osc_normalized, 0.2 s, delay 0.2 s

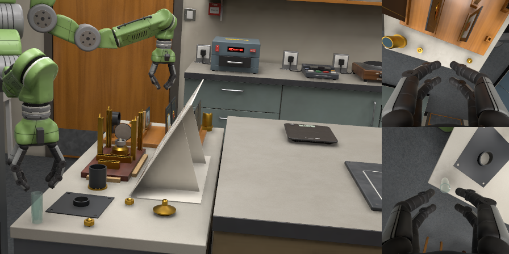R 349 -603 108, 0 1 -100, 86 51 1, 39, tips 18 -28 147, 18 28 146, -18 27 147, -18 -28 146. L 485 370 172, 0 0 -100, -95 -30 0, 17, tips 18 16 147, 18 -16 147, -18 -16 147, -18 15 146. Base. Camera 777 -1696 543, -8 97 -25, 99 10 6

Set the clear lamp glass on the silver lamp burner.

[0.000, 0.000, 0.000, 0.000, 0.000, 0.000, 0.37, 0.000, 0.000, 0.000, 0.000, 0.000, 0.000, 0.000, 0.000, 0.000, 0.000, 0.000, 0.000, 0.000, 0.000, 0.000, 0.000, 0.000, 0.000, 0.73, 0.000, 0.000, 0.000, 0.000, 0.000, 0.000, 0.000, 0.000, 0.000, 0.000, 0.000, 0.000, 0.000, 0.000, 0.000]
